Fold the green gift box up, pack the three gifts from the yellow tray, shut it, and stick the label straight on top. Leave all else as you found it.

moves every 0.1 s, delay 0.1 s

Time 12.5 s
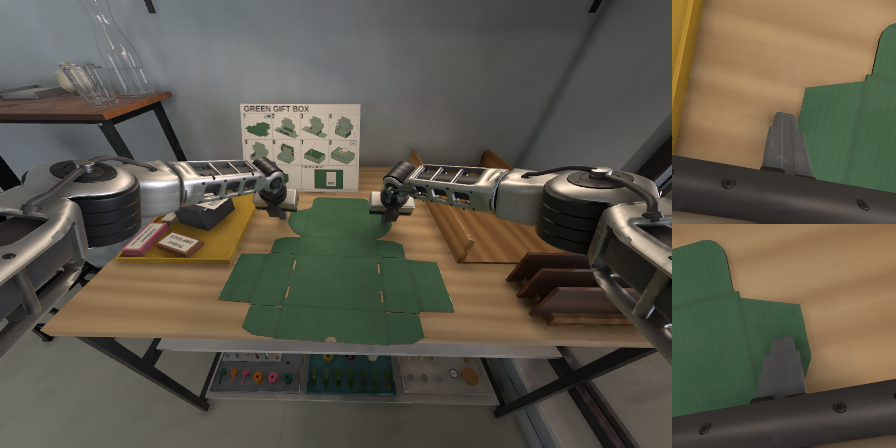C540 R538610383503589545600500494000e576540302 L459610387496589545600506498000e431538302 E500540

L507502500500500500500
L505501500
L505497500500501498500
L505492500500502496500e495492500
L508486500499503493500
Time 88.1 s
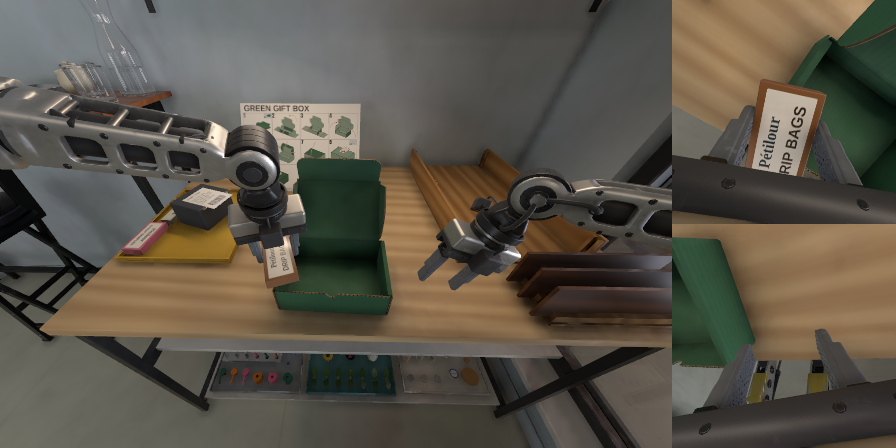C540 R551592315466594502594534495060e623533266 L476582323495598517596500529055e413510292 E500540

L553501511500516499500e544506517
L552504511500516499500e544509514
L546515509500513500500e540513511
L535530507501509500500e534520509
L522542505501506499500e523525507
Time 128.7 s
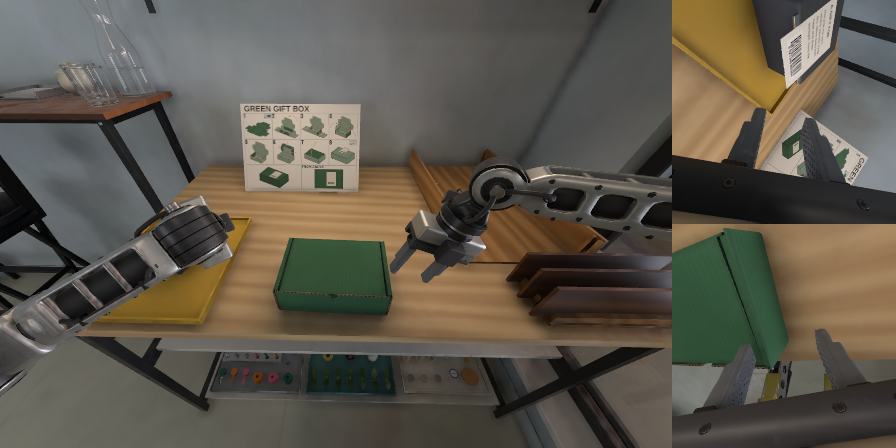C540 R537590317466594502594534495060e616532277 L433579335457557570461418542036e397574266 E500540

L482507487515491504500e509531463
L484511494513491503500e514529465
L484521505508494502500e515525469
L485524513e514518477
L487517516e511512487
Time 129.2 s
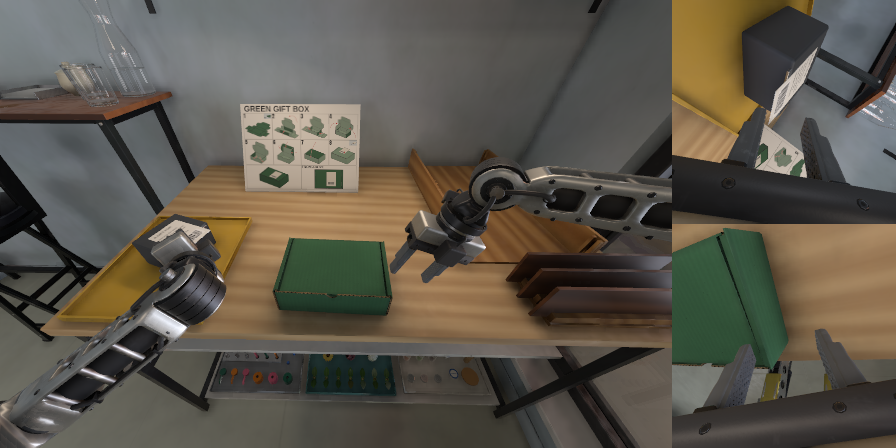C540 R537590317466594502594534495060e616532277 L423586331443536574461409514036e402589247 E500540

L488509517e510508495
L489504516e509507498
L491502513e508506500
Le504503500
L499500502
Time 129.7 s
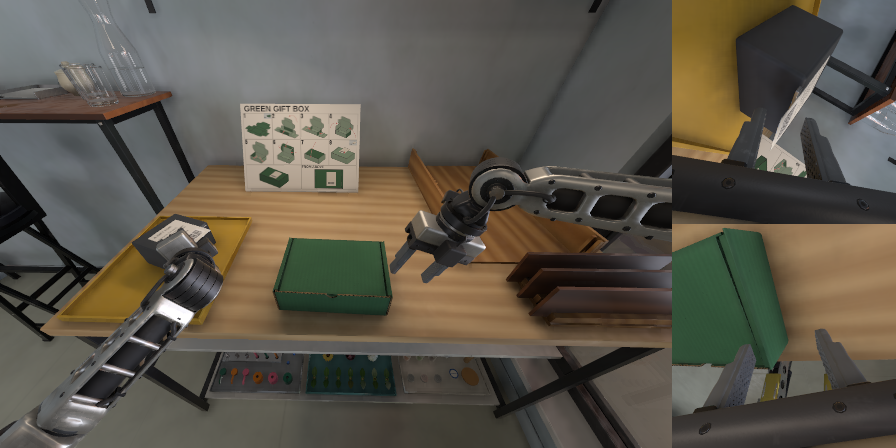C540 R537590317466594502594534495060e616532277 L416591339443536574461409514036e407594243 E500540

hold
hold
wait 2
L500499499
hold
L500500499
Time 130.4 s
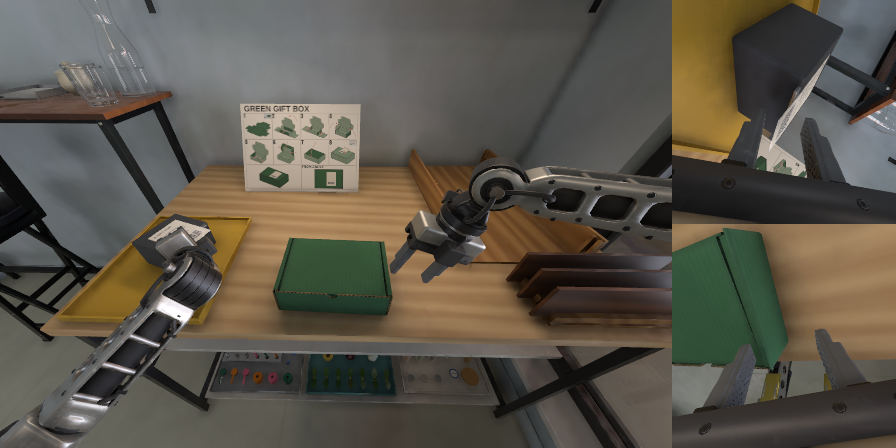C540 R537590317466594502594534495060e616532277 L416591339443536574461409514036e408594243 E500540

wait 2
R500500500500500500460 L500500500500500500464
R500500500500500500460
R500500500500500500460
R500500500500500500476 L500501500500500500500
hold
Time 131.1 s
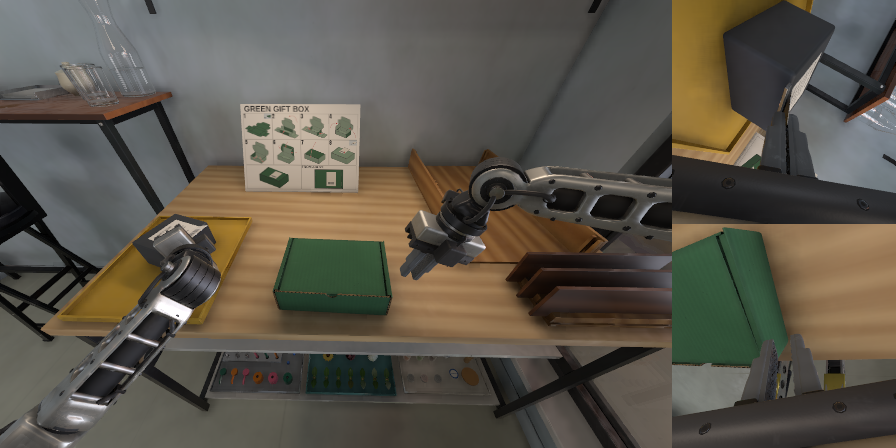C540 R537590317466594502594534495015e616532277 L415589340442534574462408512000e407594244 E500540

hold
hold
L506505497e508506498
L511501495498500499500e517511497
L515492495499501500500e522512500
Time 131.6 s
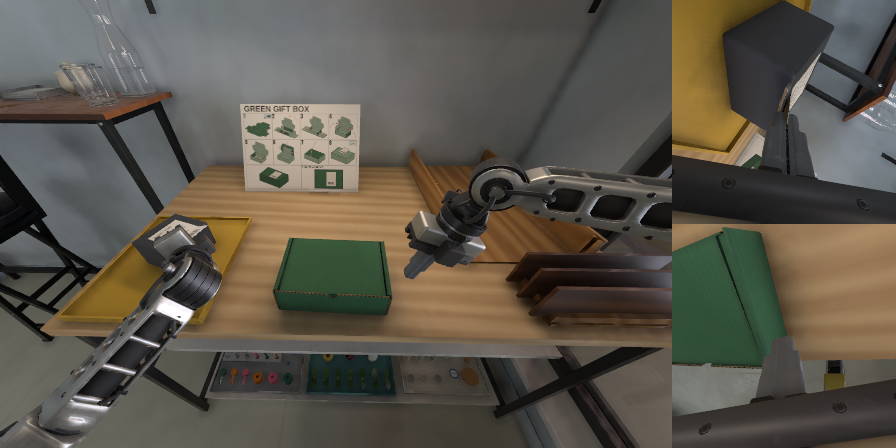C540 R537590317466594502594534495000e616532277 L416589339442533574463408512000e408595243 E500540

L514481497500500502500e523510505
L510475504501501504500e523508509
L510473508503504506500e518505510
L517481508504509505500
L527492505503514503500
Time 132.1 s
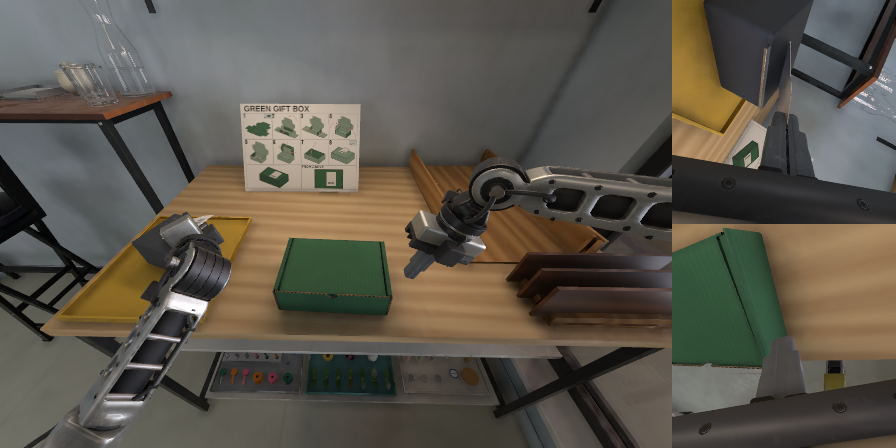C540 R537590317466594502594534495000e616532277 L423579340442528577469406511000e420600246 E500540

L536498503503517502500
L543499502504518502500e496499494
L546500501504518502500e496499496
L545500500503518502500e497499497
R500493502 L543500497503518502500e495499496
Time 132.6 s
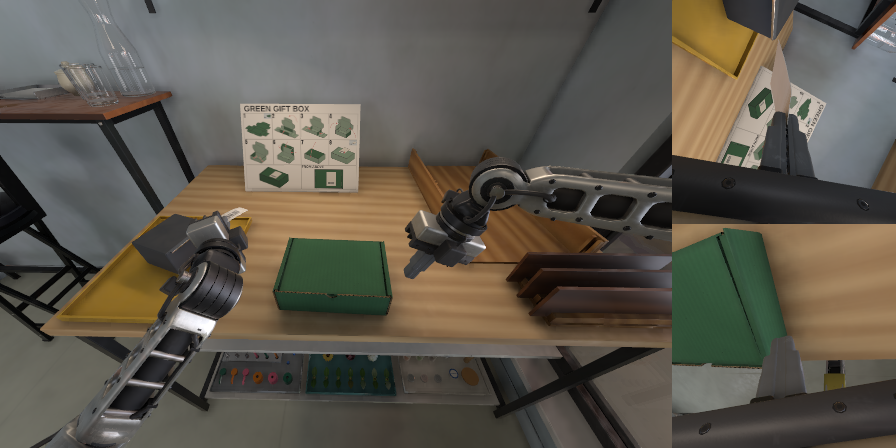C540 R537590317466594502594534495000e616532277 L443576342467520592478403513000e418600244 E500540

R500484506 L540500494503518502500e493498495
R500481509501500498500 L538500490503518502500e491498494
R499484512502500497500 L538500487503518502500e490497494
R496487515502500495500 L538500486503518502500e490496495
R493489517503500494500 L538500485503518502500e490496497
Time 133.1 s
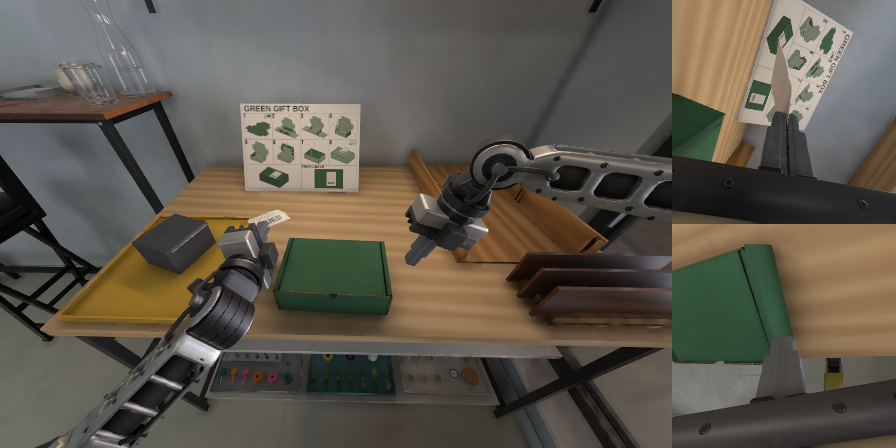C540 R537583321468595503595532495000e614529278 L465576338500514599487402514000e415599241 E500540

R491492518503500494500 L537502482503518502500e491496497
R489494518503500495500 L538503479504518502500e491497497
R488495518503500496500 L538504477504518502500e493497497
R489496518502500496500 L537506475503518502500e494497497
R489497519502500496500 L537507472503518502500e494497496
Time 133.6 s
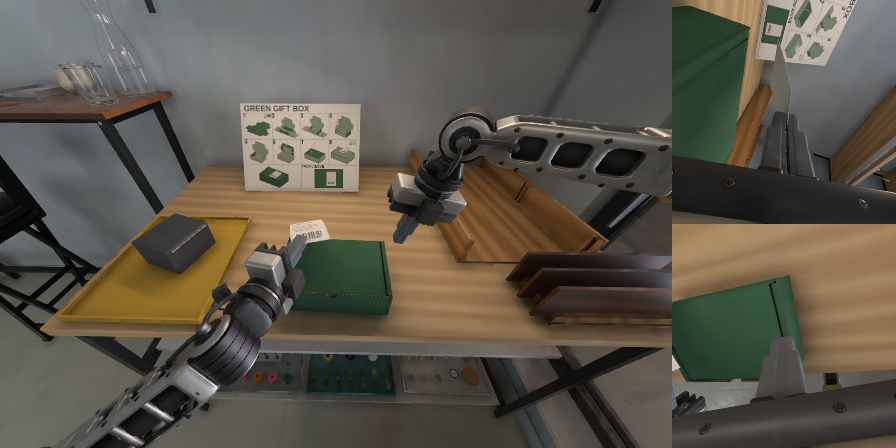C540 R531578331477597508597523497000e605525287 L487577327532508594495401510000e411597239 E500540

R488498518502500496500 L535508471503518502500
R492499512502500497500 L523505480502512501500
R497500504 L509502492
hold
R500500500
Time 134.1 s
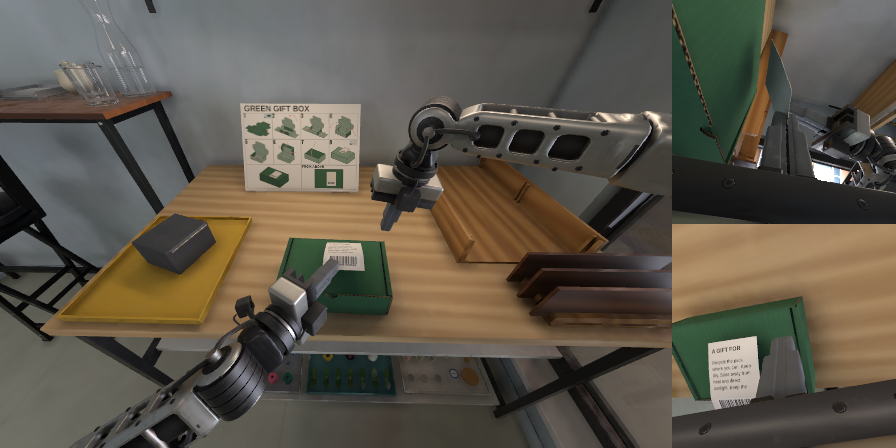C540 R527578338483598511598517497000e597523293 L501580316554505584500400507000e410596237 E500540

hold
hold
L499500501
hold
hold
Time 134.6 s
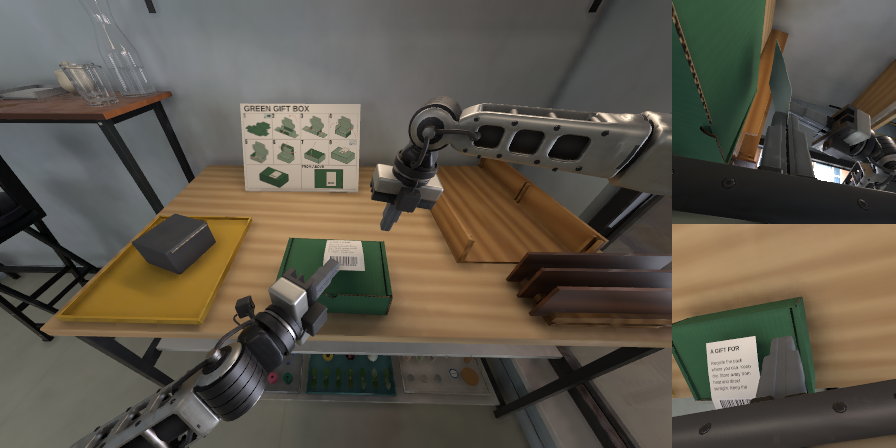C540 R527577338483598511598517497000e597523293 L501580316554506584500400507000e409596237 E500540

hold
R481501501 L500503504500501500500
R462503502 L501507506500502500500
R455507503 L500509505500502500500
R459511503 L500509502
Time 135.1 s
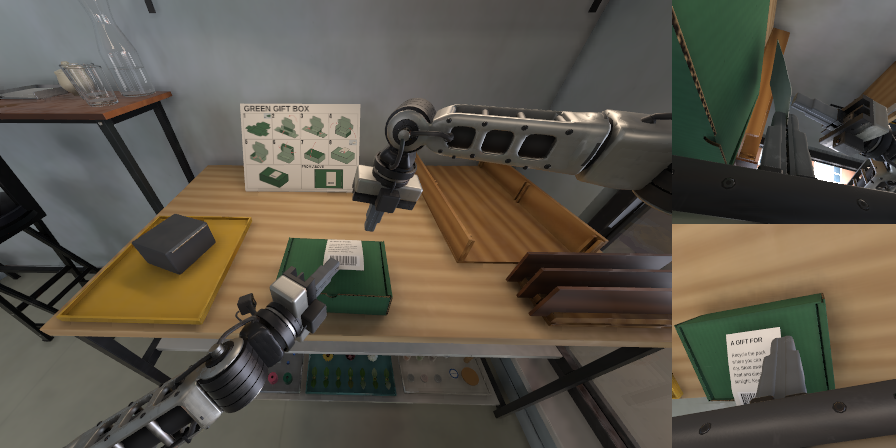C540 R516579338483598511598517498000e591523296 L501582318555505583500400507000e409596238 E500540

R473518502 L500508500
R487525501 L500507500
R496525500e496508502 L501508500
R500521500 L501508500
R500516500 L500507500
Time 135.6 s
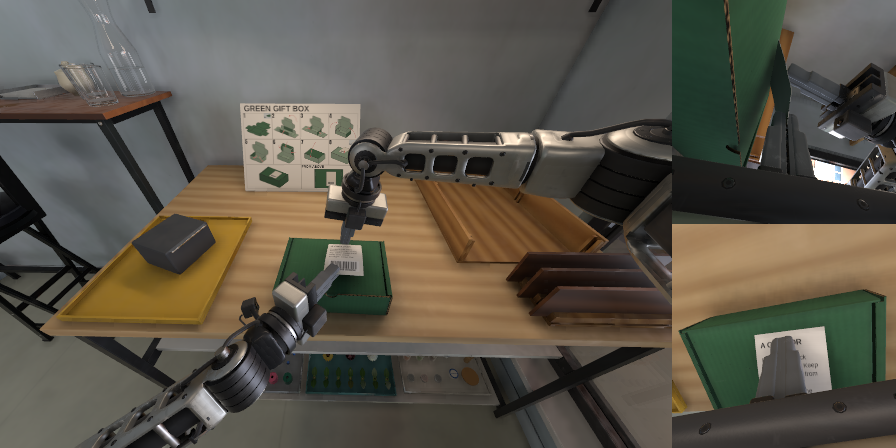C540 R506590339483598511598517497000e579527301 L501587318556506583500400507000e410597236 E500540

R500514500 L500507500
R500508500
L500501499
hold
hold
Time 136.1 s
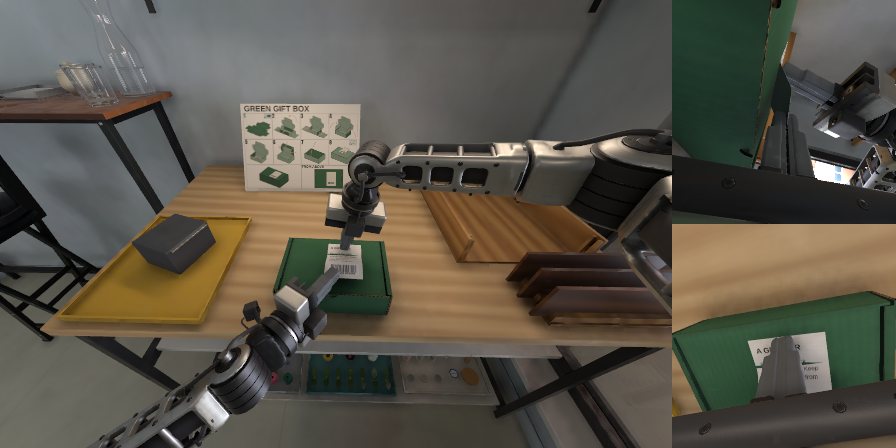C540 R506593339483598511598518497000e579530301 L501589318556506583500400507000e410597234 E500540

L500499500500501500512
L500498500
L500498500
L499499499
L496499490498501500500
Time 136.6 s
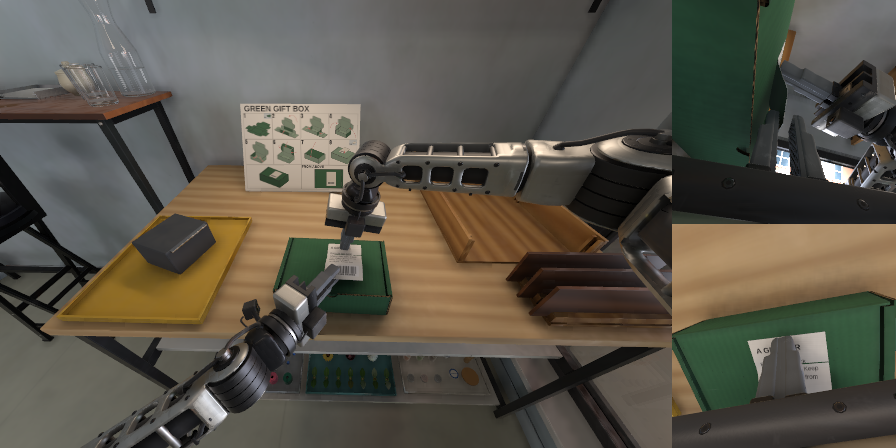C540 R506593339483598511598518497000e579530301 L501588318556506582500400507012e410597235 E500540

L492500480496502500500
L491501474494503500500
L493503475493503500500
L499510481492504500500
L504517489492504501500
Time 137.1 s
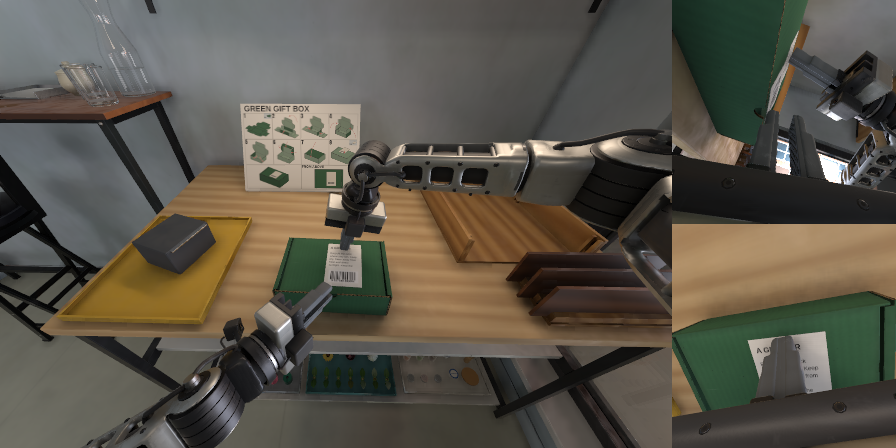C540 R506593339483598511598518497000e579530302 L498589306560513579500401517012e403593229 E500540

L507518498494503500500
R501504499 L508514505
R501504491 L506508505499501500500
R500504482
R499505476
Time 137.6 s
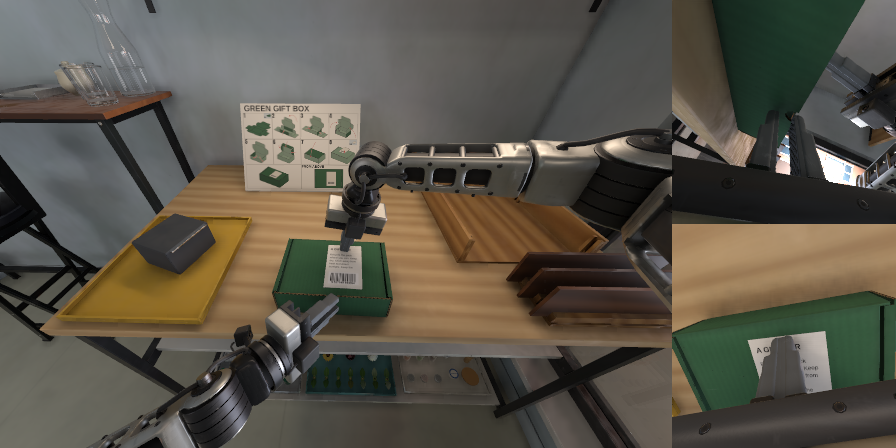C540 R506593337483598512598518497000e580529301 L501596306563519575501403524012e403593230 E500540

R499505474
R499505474
R499505474
R499505474
R499505474
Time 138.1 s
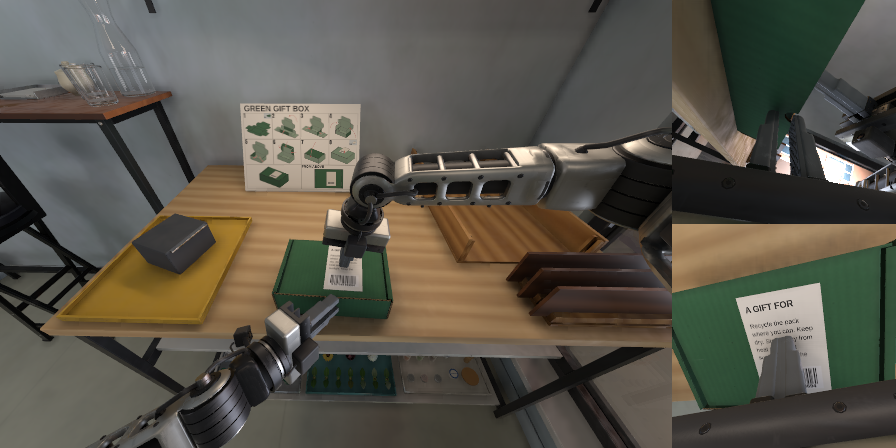C540 R505593325483598513598518498000e583528300 L501596305563519575501403524012e403592230 E500540

R499505474
R499504475
R499496483
R500487493
R500487500
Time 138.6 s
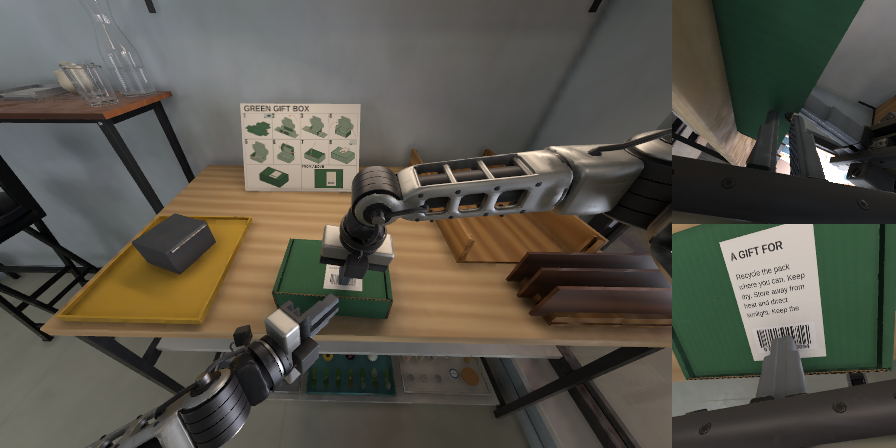C540 R505592315483598512598517498000e585528299 L501596306563519575502403524012e403592230 E500540

hold
hold
hold
hold
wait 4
R500488500500500500540 L491489490500500500516e489491496
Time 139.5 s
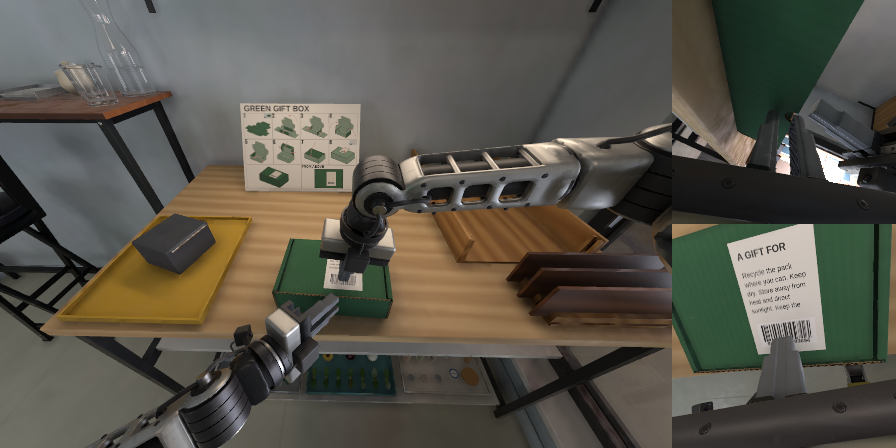C540 R505590315483598511598517497000e585526299 L501596306563519575502403524012e403593230 E500540

R501475500500500500540 L483479481500500501500e477481493
R507466499500500500535 L481481485502504504500e471474503
R517464497 L485487495503509507500e469469515
R527467496 L489492501504512509500e471465523
R535472494 L492496501505514510500
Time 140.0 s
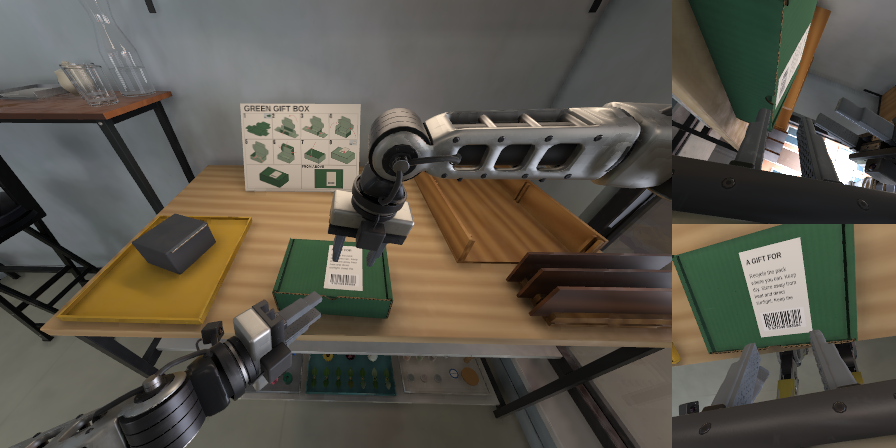C540 R510575315483598511598518497051e589520296 L493588300568522570511403520028e391582232 E500540

R541477492 L492498501505515511500
R540482492 L490497501505514511500
R524490495 L490497501505514511500
R507497499 L490498501505514511500
L490498501505513510500
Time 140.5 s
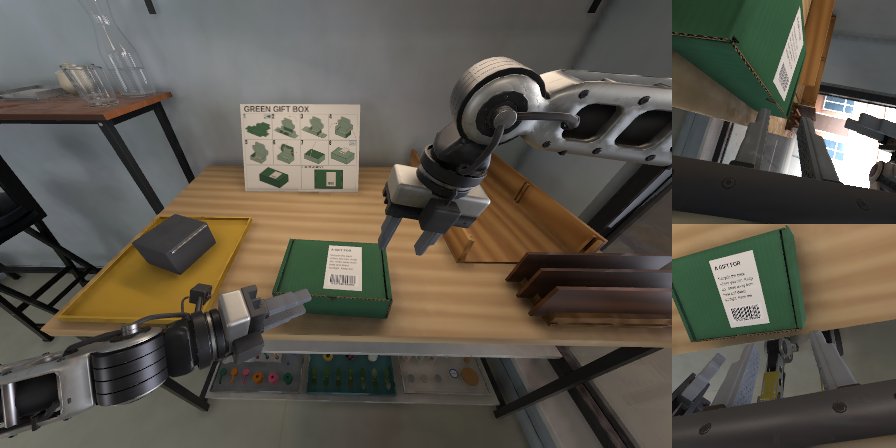C540 R527565311483598511598518497051e605517285 L488587301579532552535406505028e379561244 E500540

L491498501504512509500
L492498501504511508500e496471510
L492498501503509507500e498476507
R500500500 L493499501503508506500e499478507
L493499501503509506500e499477507
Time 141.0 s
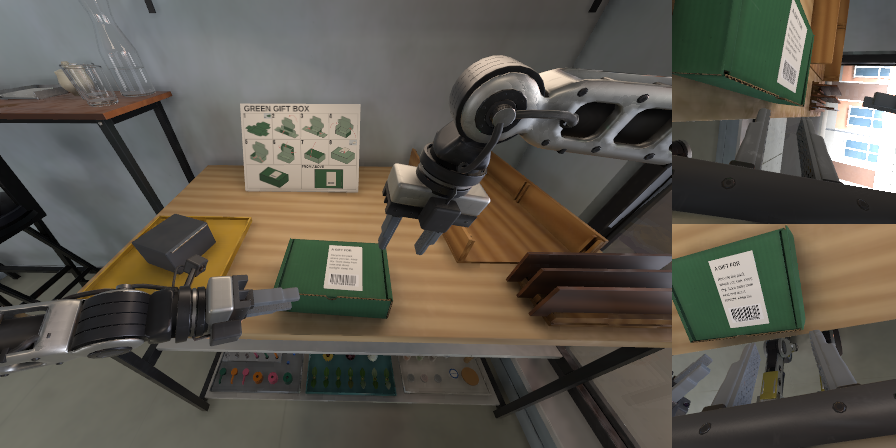C540 R527565311483598511598517497051e605517285 L483585301583541538548413490028e376543250 E500540

Re500497499 L493499501503509507500
L493498501503509507500
L494498501503509507500
L493499500504510508500
L490499501505512509500
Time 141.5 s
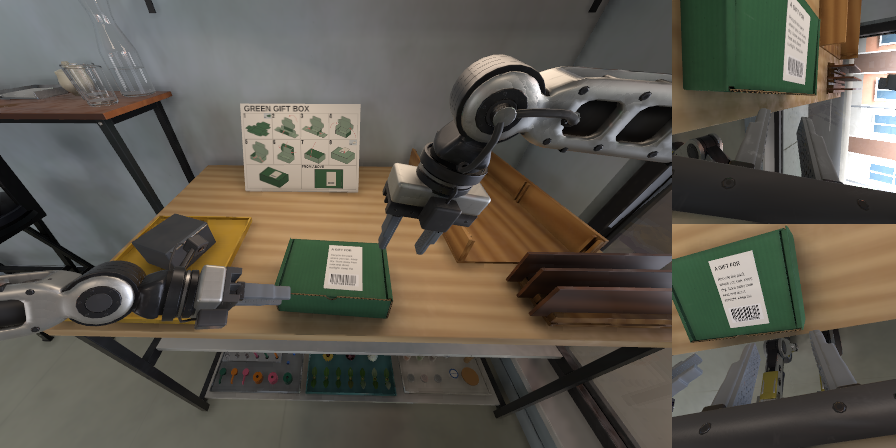C540 R527565311483598511598517497051e605516285 L479585302582550527556421476028e375535251 E500540

L488498501505514510500
L488498501505515511500
L487499501505514511500
L486500502505514511500
L480499502505514511500
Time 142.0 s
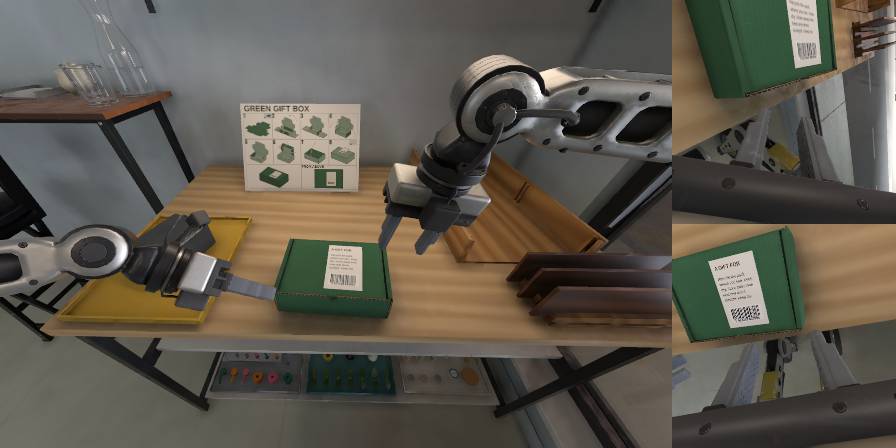C540 R527565311483598511598517497051e605516285 L472584302576564512561436454028e375533252 E500540

L472499503505514511500
L465499503505514511500
L462500503505514511500
L459500504505514511500
L458500504505514511500
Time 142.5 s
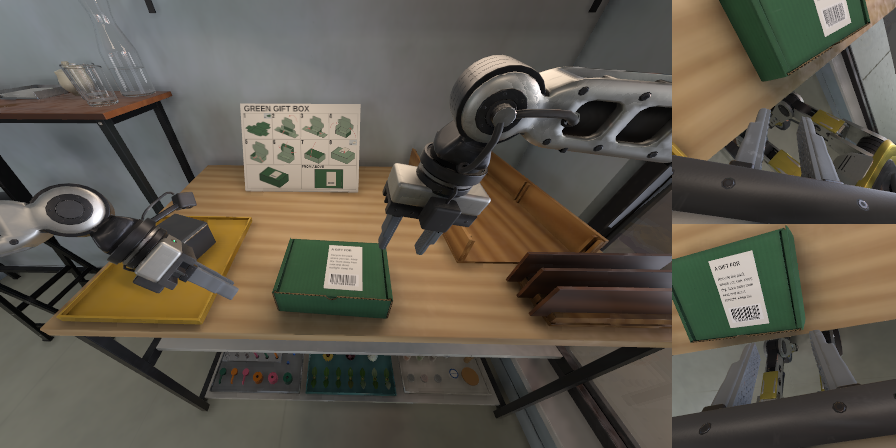C540 R527565311483598511598517497051e605516285 L455583304562578500557454432028e375532249 E500540

L457500504505514511500
L456500504505514511500
L456500505505514511500
L456500504505514512500
L458500504505513512500
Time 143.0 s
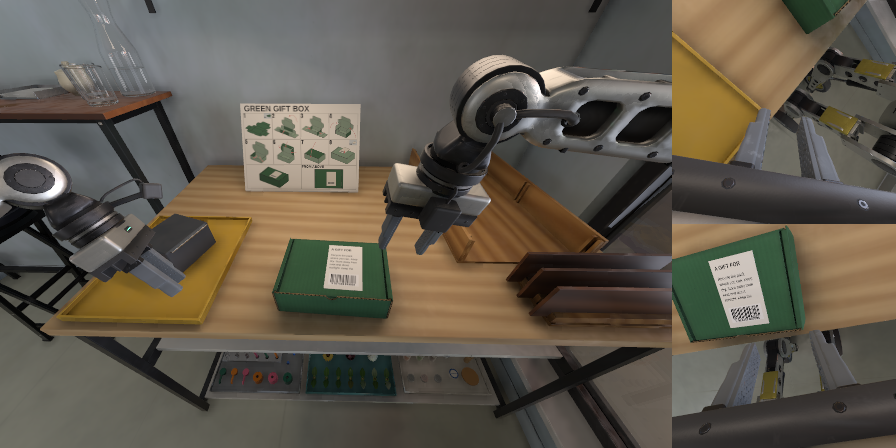C540 R527565311483598511598517497051e605516285 L431583305544589493544472415028e374531245 E500540

L460500504505513511500
L462501504505514511500
L465501503506514512500
L470500503506514512500
L475500503505514511500
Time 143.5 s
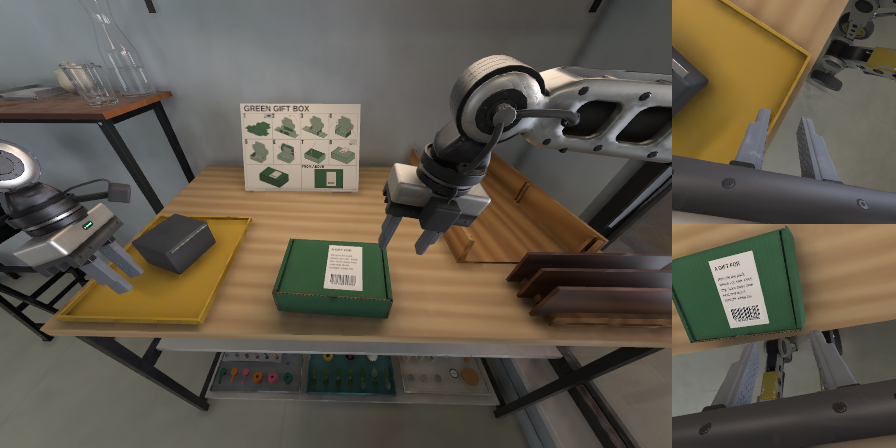C540 R527565311483598511598517497051e605516285 L410583307522597494524489404028e373531243 E500540

L480500502505514511500
L485500501505514511500
L490507498504511509500
L495518495503508506500
L498529491502504504500
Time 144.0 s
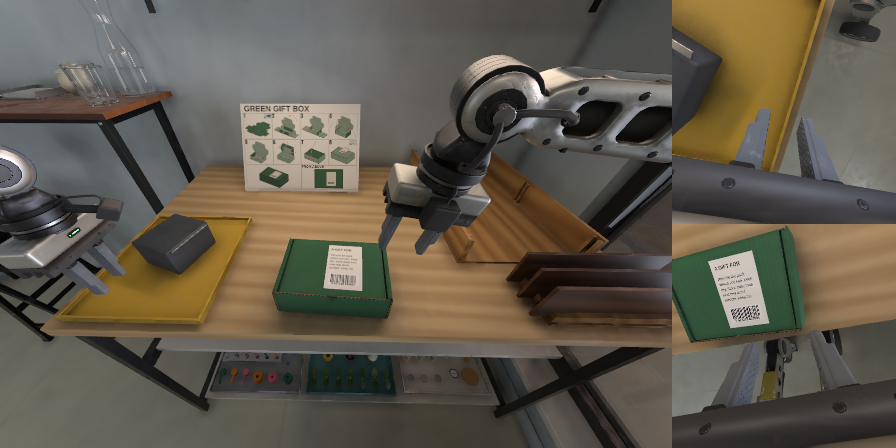C540 R527565311483598511598517497051e605516285 L401585307503600499501499400028e373531241 E500540

L499537488
L499530489500500500500
L500513495
hold
hold
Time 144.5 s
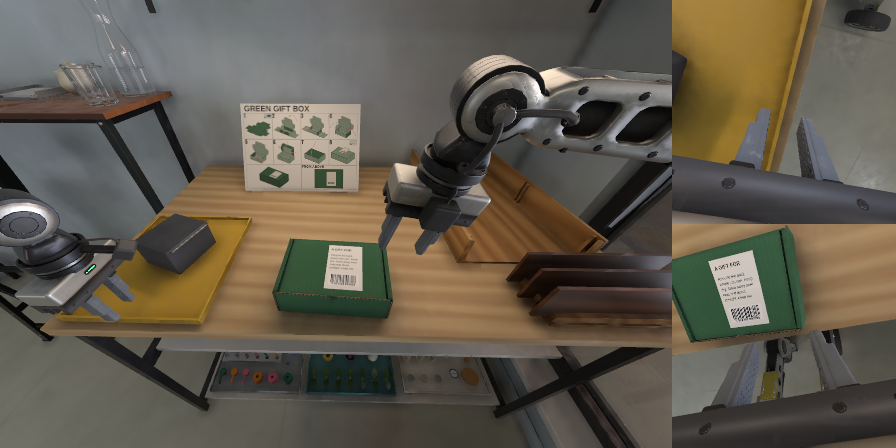C540 R527565311483598511598517497051e605516285 L401598303500600500498500400028e372533237 E500540

L500501500
L500508500
L500515500
L500518500
L500517500
L500516500
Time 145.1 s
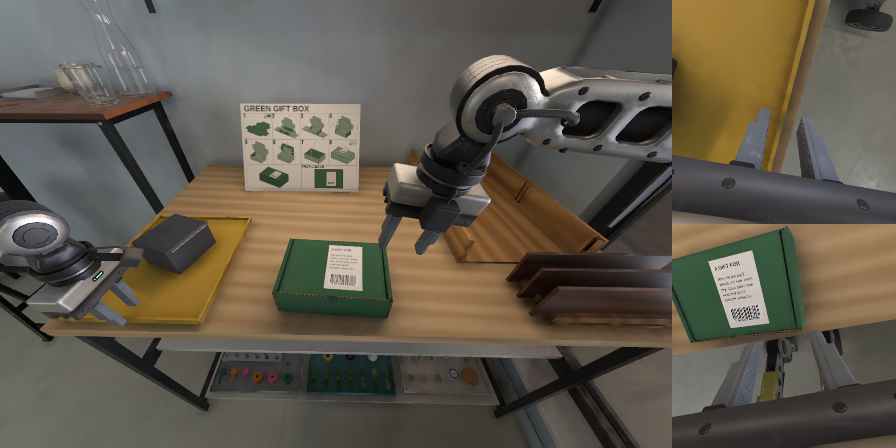C540 R527565311483598511598517497051e605516285 L401604303500600500499500400028e372533238 E500540

L500514501
L500508500
hold
hold
L500500500
